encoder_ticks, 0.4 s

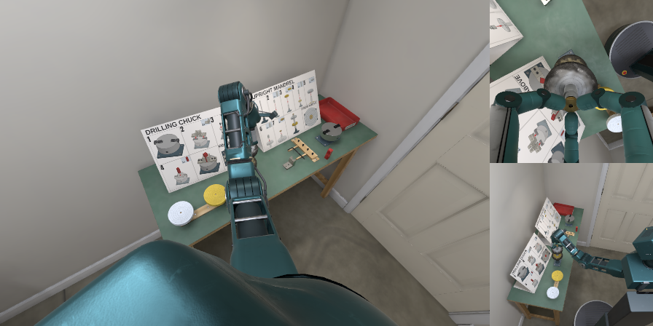R joints -54 50 74 -23 -91 -150, 454 438 269, -1 -1 -100, -96 -27 1, 18, tips 0 -18 135, 14 8 136, -15 9 136. Torso joints 717. Base. Head 46 52. Camera 82 54 825, 42 44 -79, 72 -69 0
1436,2621,2893,1783,1008,345,18,0,-18,135,14,8,136,-15,9,136,717,0,0,2048,2574,2643

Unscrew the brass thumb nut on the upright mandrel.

1448,2607,2920,1848,1030,261,20,0,-20,135,15,9,136,-16,10,136,717,0,0,2048,2573,2643
